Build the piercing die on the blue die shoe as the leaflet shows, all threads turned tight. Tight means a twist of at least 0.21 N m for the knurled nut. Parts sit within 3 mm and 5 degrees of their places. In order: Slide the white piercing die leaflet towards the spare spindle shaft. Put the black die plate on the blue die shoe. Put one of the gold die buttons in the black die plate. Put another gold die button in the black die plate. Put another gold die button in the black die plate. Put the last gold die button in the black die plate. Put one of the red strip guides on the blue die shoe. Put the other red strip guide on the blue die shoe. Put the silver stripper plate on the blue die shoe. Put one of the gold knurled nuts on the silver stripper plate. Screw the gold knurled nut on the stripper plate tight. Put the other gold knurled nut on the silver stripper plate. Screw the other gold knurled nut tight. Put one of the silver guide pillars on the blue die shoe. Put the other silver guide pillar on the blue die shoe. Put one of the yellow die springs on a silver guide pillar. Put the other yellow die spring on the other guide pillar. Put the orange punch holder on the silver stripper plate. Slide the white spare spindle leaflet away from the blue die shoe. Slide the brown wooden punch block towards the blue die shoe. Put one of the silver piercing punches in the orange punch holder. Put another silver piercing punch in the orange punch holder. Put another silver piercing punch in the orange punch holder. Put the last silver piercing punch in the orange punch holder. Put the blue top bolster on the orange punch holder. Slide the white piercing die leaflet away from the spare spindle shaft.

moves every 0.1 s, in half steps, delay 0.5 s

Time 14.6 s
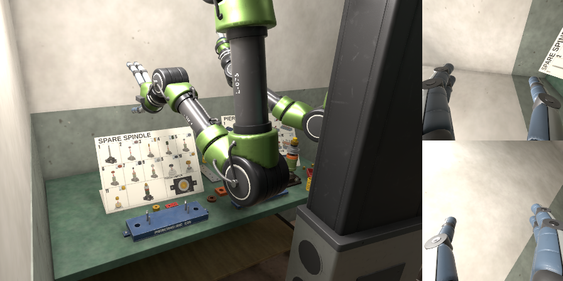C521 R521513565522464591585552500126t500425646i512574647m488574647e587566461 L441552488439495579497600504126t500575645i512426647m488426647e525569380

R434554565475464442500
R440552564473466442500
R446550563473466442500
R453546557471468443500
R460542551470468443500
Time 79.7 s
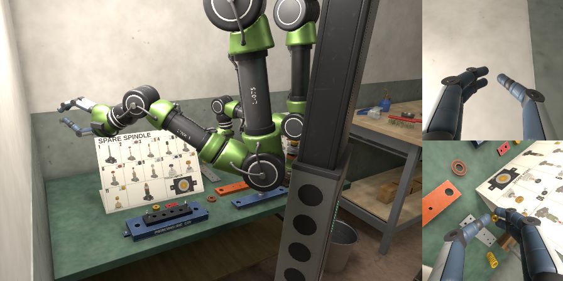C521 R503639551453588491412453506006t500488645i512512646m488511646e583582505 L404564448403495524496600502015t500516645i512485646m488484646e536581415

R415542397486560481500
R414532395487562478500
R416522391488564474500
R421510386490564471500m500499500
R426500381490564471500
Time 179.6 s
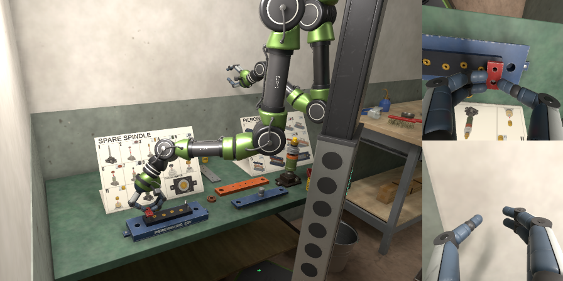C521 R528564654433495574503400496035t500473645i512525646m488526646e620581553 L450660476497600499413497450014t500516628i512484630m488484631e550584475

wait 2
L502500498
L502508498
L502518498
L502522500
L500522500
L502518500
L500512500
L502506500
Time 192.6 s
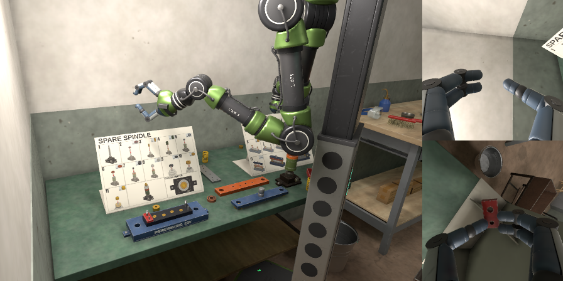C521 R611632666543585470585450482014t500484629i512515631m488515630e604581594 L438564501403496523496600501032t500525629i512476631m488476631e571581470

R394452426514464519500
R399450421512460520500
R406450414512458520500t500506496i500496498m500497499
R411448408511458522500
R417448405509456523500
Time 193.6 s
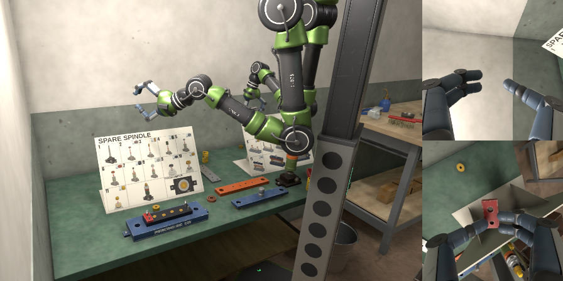C521 R565612641530595509594469514014t500485629i512516631m488516631e605584569 L438564501403496523496600501032t500525629i512476631m488476631e571581470

R472464428503468516500
R482476453
R493488475499490506500
hold
hold
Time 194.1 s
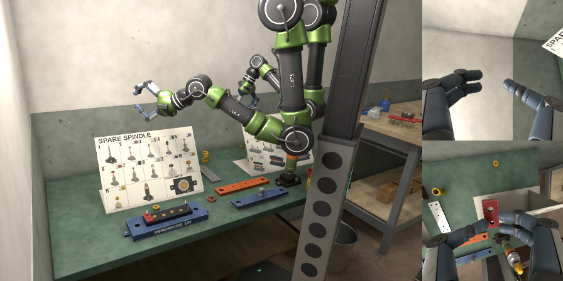C521 R550601621511597521589481542014t500485629i512516631m488516631e612583562 L438564501403496523496600501032t500525629i512476631m488476631e571581470

hold
hold
B500506500
B502515500
B503527500
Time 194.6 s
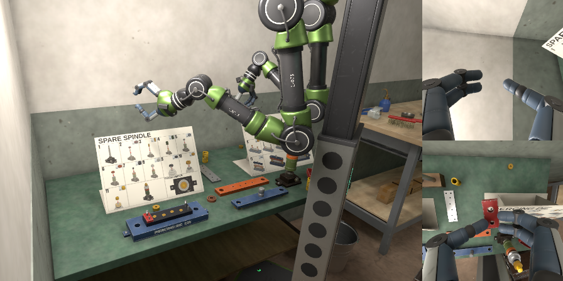C521 R545596612501597524583486554014t500485629i512516631m488516631e616582560 L438564501403496523496600501032t500525629i512476631m488476631e571581470

B504537500
B505547500
L496502491500500500500 B506554500
B506559500
B506562500
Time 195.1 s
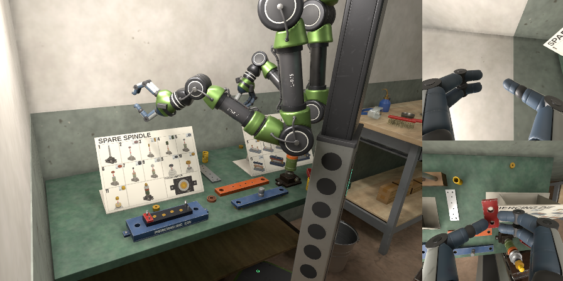C521 R544596610500597523583487554014t500485629i512516631m488516631e615582557 L436563499403496523496600501032t500525629i512476631m488476631e569581468

B507563500
B507562500
B506559500
B505554500
B505547500
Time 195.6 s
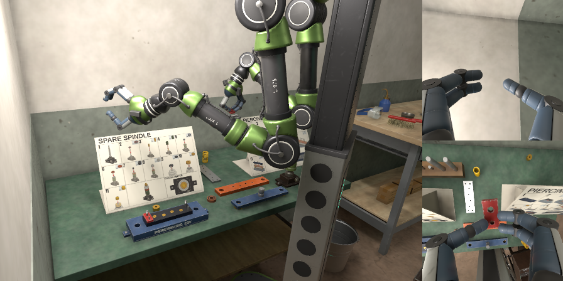C521 R526596586500597523583487554014t500485629i512516631m488516631e600582537 L419564475403496523496600501032t500525629i512476631m488476631e554581447

B504538500
B503528500
B502517500
hold
R505500505
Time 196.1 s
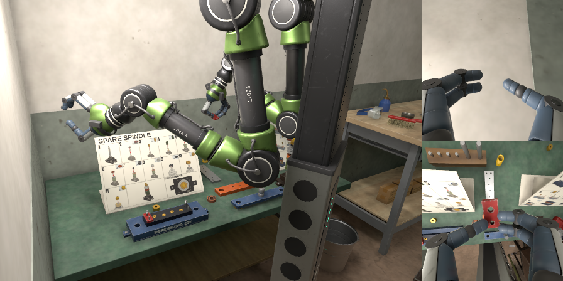C521 R507596560501597523583486554014t500485629i512516631m488516631e580582511 L399564449403496523496600501032t500525629i512476631m488476631e535581421

hold
hold
hold
hold
hold
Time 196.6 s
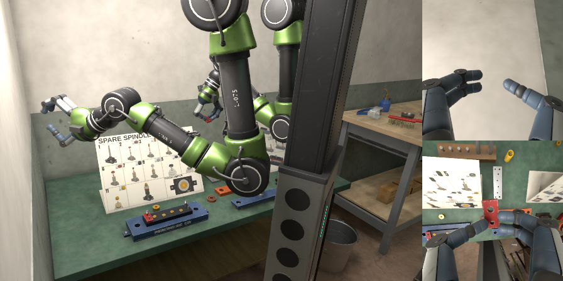C521 R501596552501597523583486554014t500485629i512516631m488516631e572582500 L393564441403496523496600501032t500525629i512476631m488476631e527581410

hold
hold
R502502498
R498514482498500500500t500505498i500495497m500496498
R492528463496502501500
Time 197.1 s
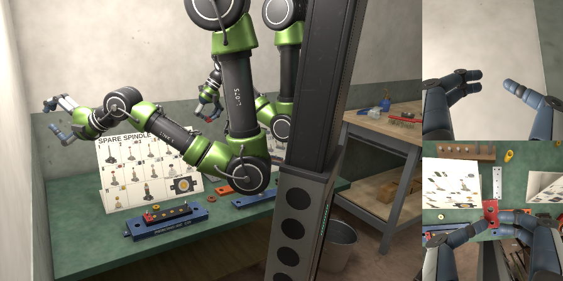C521 R501596552501597523583487554014t500485629i512516631m488516631e572582500 L394564441403496523496600501032t500525629i512476631m488476631e527581411

R487550437494502499500
R483568420492502500500
R482580408492502500500
R482586406490502502500
R480588406490502502500
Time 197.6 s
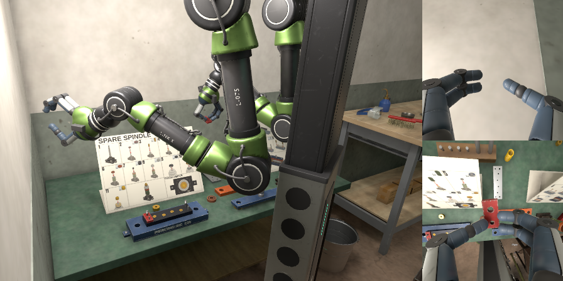C521 R501597551500597523583487554014t500485629i512516631m488516631e573582500 L394564442403496523496600501032t500525629i512476631m488476631e527581411

R480588404488502502500
R477588403488504502500
R477586401488506502500
R475584399488506502500
R474580397486506503500
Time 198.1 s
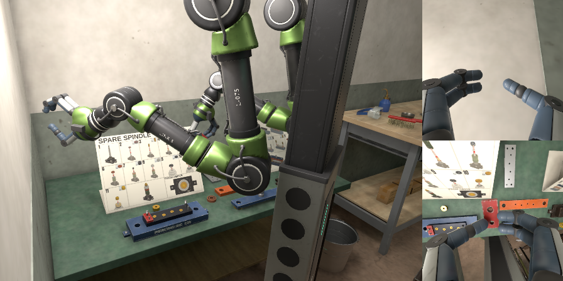C521 R497612534501598517584489553014t500484629i512515631m488516630e584580499 L394564441403496523496600501032t500525629i512476631m488476631e527581411

R474578397487506505500
R476578397487506505500
R479582402487504505500
R481586412487504505500
R488580435489502504500
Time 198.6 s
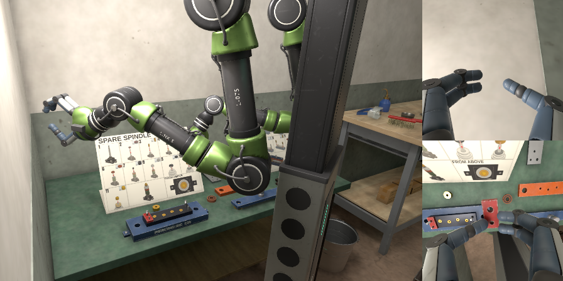C521 R491630514501599510586494551014t500484629i512515631m488516630e591578506 L394564441403496523496600501032t500525629i512476631m488476631e527581411

R494568460
R498544482
hold
hold
R502500500
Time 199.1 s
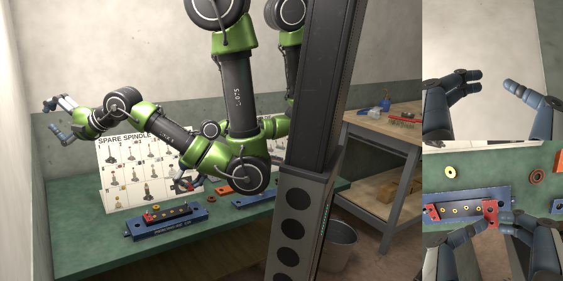C521 R486648494499600502588500548014t500484629i512515631m488516630e587580515 L394564441403496523496600501032t500525629i512476631m488476631e527581411

hold
hold
R500502500498500502500
R500506500497500505500
R500508500
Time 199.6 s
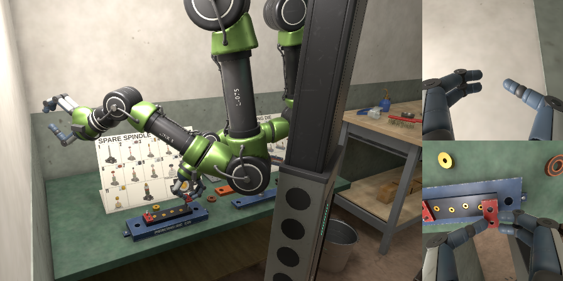C521 R485655491498600499588502548014t500484629i512515631m488516630e584580516 L394564441403496523496600501032t500525629i512476631m488476631e527581411

R502510500498498502500
R502510500t500506496i500496498
R502510500
R502510500
R500510500
R500510500
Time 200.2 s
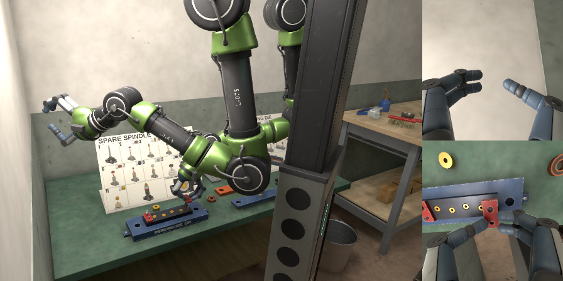C521 R485656491496600498588504548014t500484629i512515631m488516630e585580516 L394564441403496523496600501032t500525629i512476631m488476631e527581411

R500510500
R502508500
hold
hold
hold
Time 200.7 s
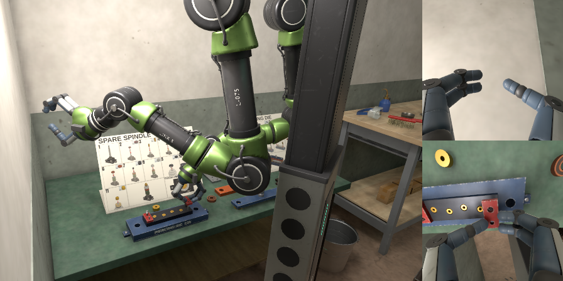C521 R485658491496600498587504549014t500485629i512516631m488516631e585580515 L394564441403496523496600501032t500525629i512476631m488476631e527581411

R502508500
R502518500
R502524500
R500524500
R500520500
R500514500
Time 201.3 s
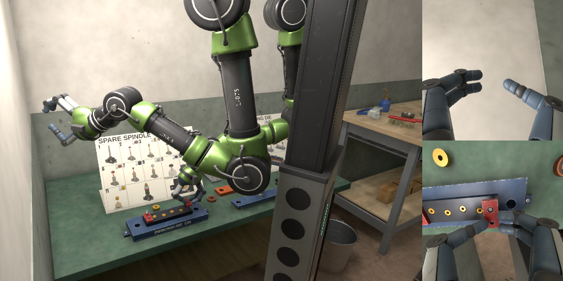C521 R485660491496600498587504549014t500485629i512516631m488516631e584580515 L394564441403496523496600501032t500525629i512476631m488476631e527581411

hold
R502502500
hold
hold
hold
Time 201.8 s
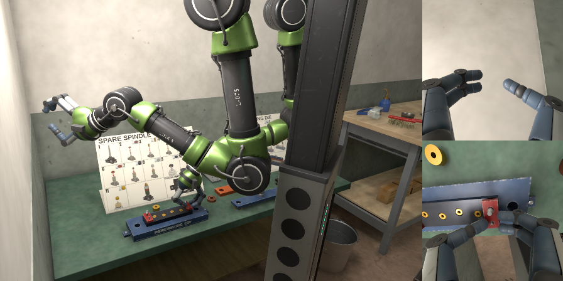C521 R485664491496600498587504549014t500485629i512516631m488516631e583581515 L394564441403496523496600501032t500525629i512476631m488476631e527581411

R502500500t500504498i500497499m500497499
Rt500501500i500499500m500499500
Rt500499500i500501500m500501500
Rt500498500i500502500m500502500
Rt500496500i500504500m500504500
Rt500492500i500508500m500508500
Rm500506500
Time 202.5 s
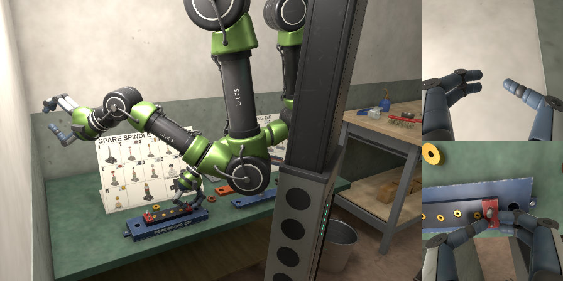C521 R485665491496600498587504549014t500485629i512516631m488516631e583581515 L394564441403496523496600501032t500525629i512476631m488476631e527581411

hold
Rt500498501
hold
hold
Rt500499500
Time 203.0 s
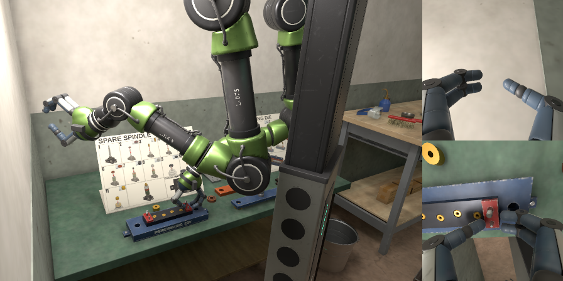C521 R485665491496600498587504549025t500479629i512521631m488521631e583581515 L394564441403496523496600501032t500525629i512476631m488476631e527581411

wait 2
R502476500
R500450502t500496500i500504500m500504500
R501418514502500502500t500489504i500511504m500512504
R501396533504502501500
R504390556507502503500
R506394576511502504500m500503501
R507402592513502503500t500499501
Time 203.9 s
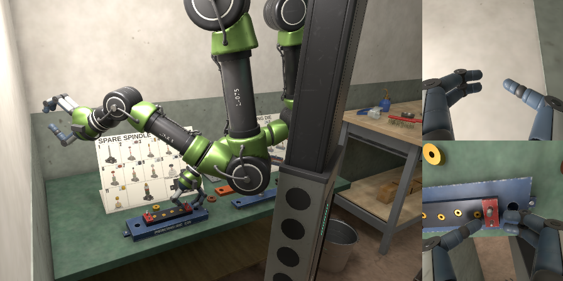C521 R485663491496600498587504549032t500474630i512524631m488524631e583581515 L394564441403496523496600501032t500525629i512476631m488476631e527581411

R509406598513504503500
R507410603513506503500
R510412604513506503500
R506414607513508503500
R503416610511508504500
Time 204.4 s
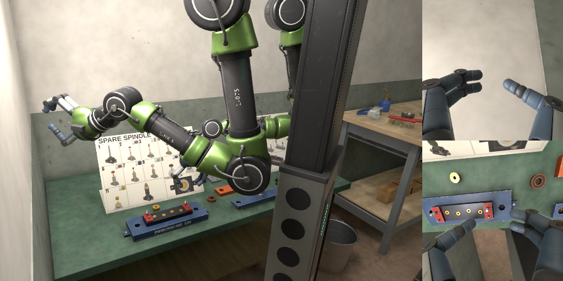C521 R486643500494600502588504548054t500464634i512535635m488535635e589579513 L394564441403496523496600501032t500525629i512476631m488476631e527581411

R497420613507510505500
R492424616505512505500
R485430620503514505500
R481436623501514504500
R480446627498514502500
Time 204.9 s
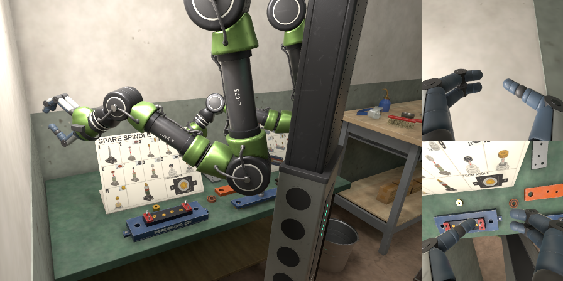C521 R488624522492599510589503545054t500463634i512535635m488535635e592578504 L394564441403496523496600501032t500525629i512476631m488476631e527581411

R483456630496512501500
R487468634496512501500
R494482636494508499500
R504502634
R515526630493500497500
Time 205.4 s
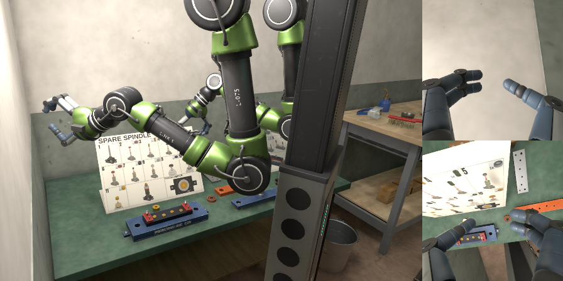C521 R485609546489599513593506537054t500463634i512535635m488535635e578581499 L394564441403496523496600501032t500525629i512476631m488476631e527581411

R528556611493496495500
R538582590492492493500
R546604562492488493500
R547616539495486495500
R546622517495484497500
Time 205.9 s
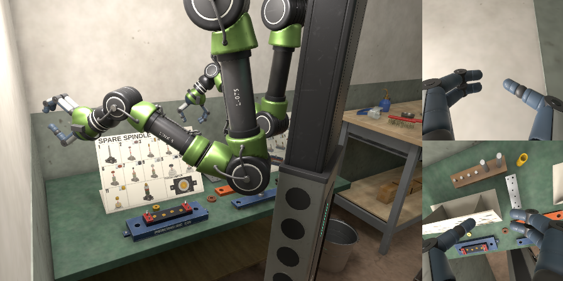C521 R484606574489599509595507531054t500463634i512535635m488535635e559584512 L394564442403496523496600501032t500525629i512476631m488476631e527581411

R547626500496484499500
R546628486494486499500
R546626476494486499500
R542626467494488499500
R539622463496488501500
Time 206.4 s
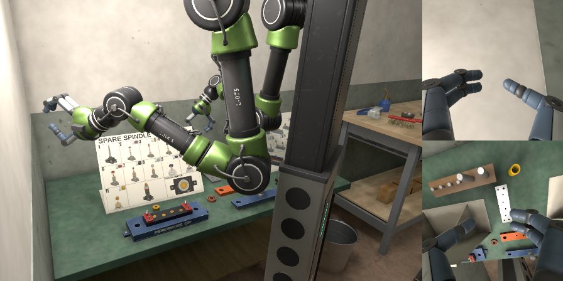C521 R492625590493600503593506537054t500463634i512535635m488535635e554583521 L394564442403496523496600501032t500525629i512476631m488476631e527581411

R528604468498492500500
R518582478
R510550488500498500500
hold
hold
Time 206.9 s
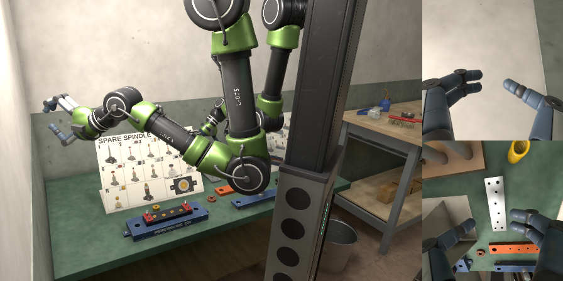C521 R501651587493600497588507546054t500463634i512535635m488535635e556583519 L394564442403496523496600501032t500525629i512476631m488476631e527581411

hold
hold
R502518498
R500540498
R500554500
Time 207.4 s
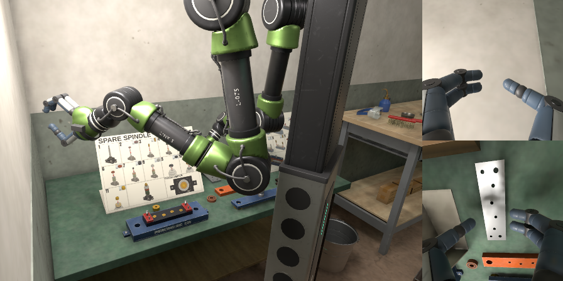C521 R504665583493600496587508549054t500463634i512535635m488535635e556583519 L394564442403496523496600501032t500525629i512476631m488476631e527581411

R500556500
R502546500
R502534498
R502518498
R502510498
R502508498t500505495i500495497m500495497
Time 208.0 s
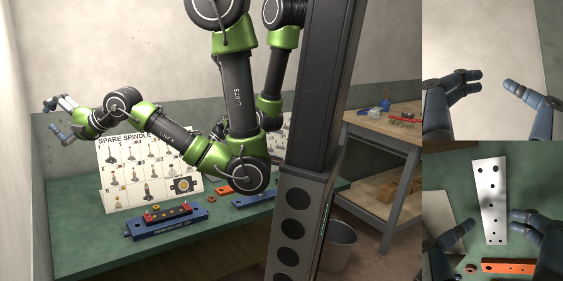C521 R503670583493600496587508549054t500463634i512535635m488535635e555583521 L394564442403496523496600501032t500525629i512476631m488476631e527581411

Rm500495497
Rt500504496m500495497
Rt500498501i500501500m500496499
Rt500508497i500496498m500496498
Rt500517492i500490496m500490496
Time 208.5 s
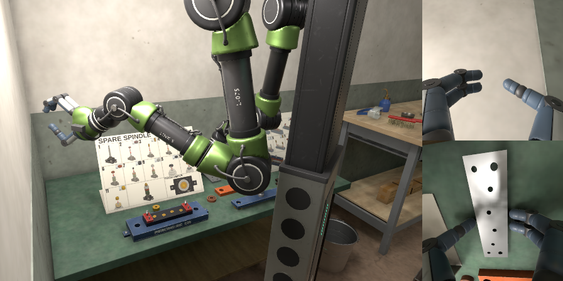C521 R504676583493600497587507549054t500463634i512534634m488535634e554583524 L394564441403496523496600501032t500525629i512476631m488476631e527581411

Rt500523487i500485494m500486494
Rt500520490m500486495
Rt500517492i500484494m500484494
hold
Ri500484495m500484495
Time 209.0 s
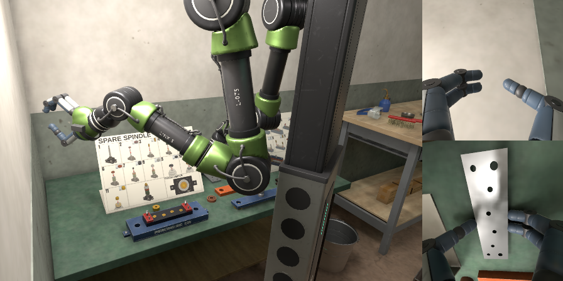C521 R504677583493600496587508549046t500467631i512530631m488530630e554583524 L394564442403496523496600501032t500525629i512476631m488476631e527581411

hold
hold
R502494498
R502484498
R502466498
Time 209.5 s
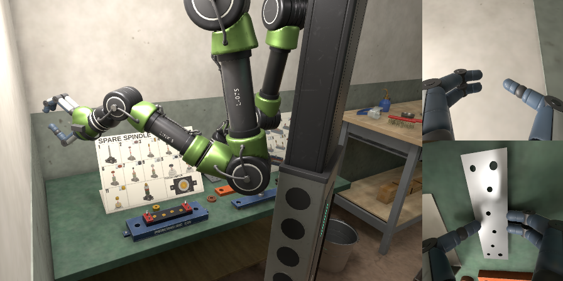C521 R503677583492600496587509549038t500473627i512528630m488529630e554583524 L394564442403496523496600501032t500525629i512476631m488476631e527581411

R502446498
R513416493500496498500
R527392484499494496500
R543378470501490494500
R552378456500486490500
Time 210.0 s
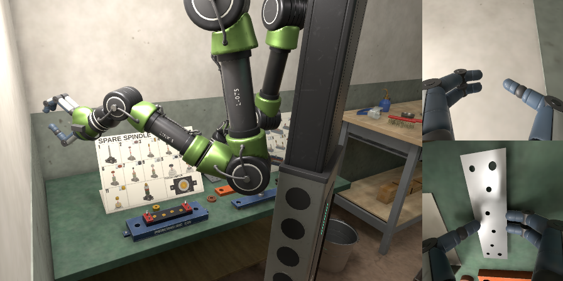C521 R504676583493600496587508549038t500472628i512527630m488527630e554583524 L394564442403496523496600501032t500525629i512476631m488476631e527581411

R553382440499486486500
R547384431501486484500
R534386419500486482500
R518388410501486484500
R500394402501484485500
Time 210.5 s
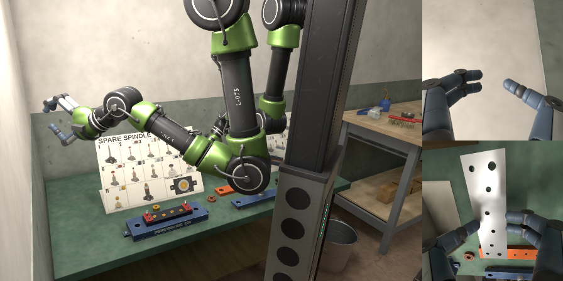C521 R508658580495600496585506552038t500472628i512527630m488527630e558584515 L394564442403496523496600501032t500525629i512476631m488476631e527581411

R484402395501482487500
R469414390500478490500t500520489i500487495m500487495
R456428387501472494500
R443448385498464498500
R435468385496458501500
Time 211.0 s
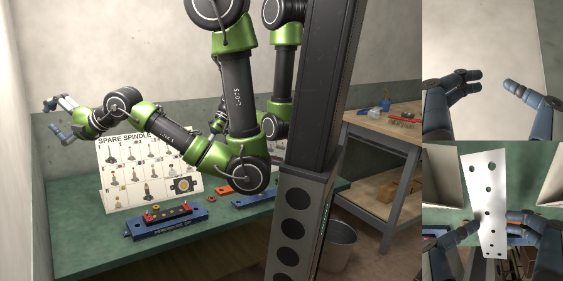C521 R515635565507600496580497561038t500472628i512527630m488527630e564583502 L394564442403496523496600501032t500525629i512476631m488476631e527581411

R432488392495454503500
R433502398495452503500
R437512405493452506500
R440520409493452506500
R442526410493452506500
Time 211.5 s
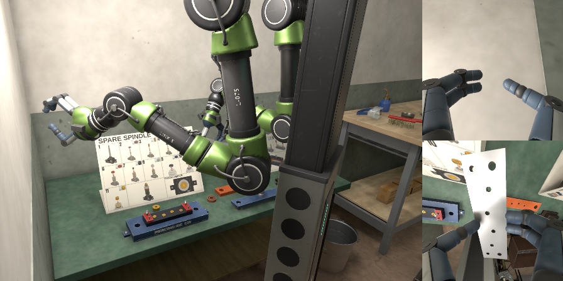C521 R507620543513599500566491575038t500472628i512527630m488527630e573582498 L394564442403496523496600501032t500525629i512476631m488476631e527581411

R444530410493452506500
R448534407491452506500
R451536404491450506500
R456538401489450506500
R460540400489452506500t500520488
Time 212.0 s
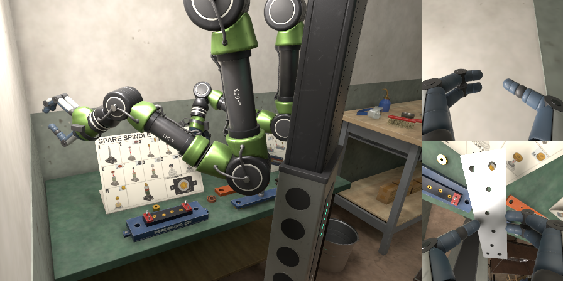C521 R493622523511599501538495593038t500472628i512527630m488527630e572583505 L394564442403496523496600501032t500525629i512476631m488476631e527581411

R466542397489452506500
R469544394489452506500
R477548390489452504500
R480552388487452505500
R488558386487452505500
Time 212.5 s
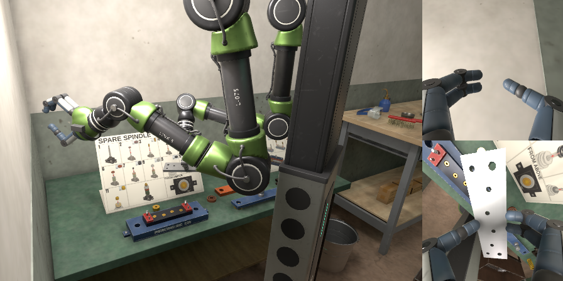C521 R482631504508600499503500600038t500472628i512527630m488527630e565584510 L394564442403496523496600501032t500525629i512476631m488476631e527581411

R493564391487456505500
R501566416490466502500
R503560446492478502500
R502540473
R502520489
